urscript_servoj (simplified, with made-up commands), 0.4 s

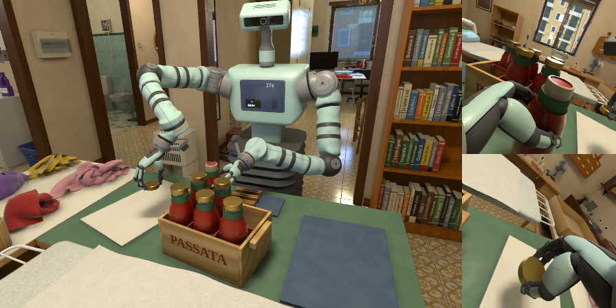R joints 97 52 -104 94 -144 83 -93, 579 -215 136, 1 0 -100, 81 -59 1, 37, tips 12 13 104, 21 63 105, 4 63 105. L joints 26 15 -47 111 -1 -69 140, 483 -44 127, 46 -78 -42, -86 -50 0, 58, tips 13 -4 105, 16 -74 106, 2 -76 105. Torso joints 281. Base. Camera 1214 334 534, -86 -37 -36, -38 92 -3
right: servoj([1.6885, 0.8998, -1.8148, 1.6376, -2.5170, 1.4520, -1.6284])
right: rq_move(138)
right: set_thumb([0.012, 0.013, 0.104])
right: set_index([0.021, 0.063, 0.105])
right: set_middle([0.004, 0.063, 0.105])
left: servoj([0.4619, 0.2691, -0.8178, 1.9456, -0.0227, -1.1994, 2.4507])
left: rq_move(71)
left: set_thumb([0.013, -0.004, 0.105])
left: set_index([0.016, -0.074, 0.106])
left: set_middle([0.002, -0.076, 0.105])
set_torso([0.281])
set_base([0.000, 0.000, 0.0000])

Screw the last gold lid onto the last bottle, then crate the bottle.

right: servoj([1.8044, 0.9271, -1.7470, 1.8685, -2.4864, 1.4257, -1.7909])
right: rq_move(184)
right: set_thumb([0.016, 0.046, 0.094])
right: set_index([0.017, 0.040, 0.098])
right: set_middle([0.003, 0.051, 0.101])
left: servoj([0.4624, 0.2690, -0.8166, 1.9474, -0.0201, -1.2019, 2.4497])
left: rq_move(117)
left: set_thumb([0.017, -0.046, 0.095])
left: set_index([0.017, -0.048, 0.102])
left: set_middle([0.003, -0.060, 0.102])
set_base([0.000, 0.000, 0.0001])
